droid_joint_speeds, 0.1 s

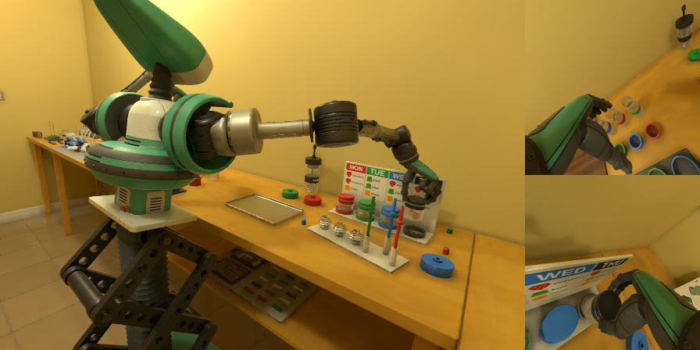R joints 118 61 -122 61 -107 62 -117, 599 -592 135, -1 1 -100, 55 -83 -2, 52, tips 16 12 124, 25 78 125, 6 79 125, -10 42 56, -22 41 51. L joints -5 82 57 123 90 -99 26, 378 382 340, 0 0 -100, -100 0 0, 96, tips 15 12 123, 21 -106 124, 4 -106 125, -13 -107 122, -28 -104 102. Torso joints 233. Base. Camera -369 -735 408, 75 62 -25, 65 -76 5

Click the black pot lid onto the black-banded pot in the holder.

[-0.26, -0.14, -0.02, -0.22, 0.00, -0.13, 0.23, 0.62, 0.000, 0.000, 0.000, 0.000, 0.000, 0.000, 0.000, 0.000, 0.000, 0.000, 0.000, 0.000, 0.000, 0.000, 0.000, 0.01, -0.01, 0.01, 0.01, 0.00, -0.02, 0.00, 0.00, 0.000, 0.000, 0.000, 0.000, 0.000, 0.000, 0.000, 0.000, 0.000, 0.000, 0.000, 0.000, 0.000, 0.000, 0.000, 0.000, 0.000, 0.000, 0.00]
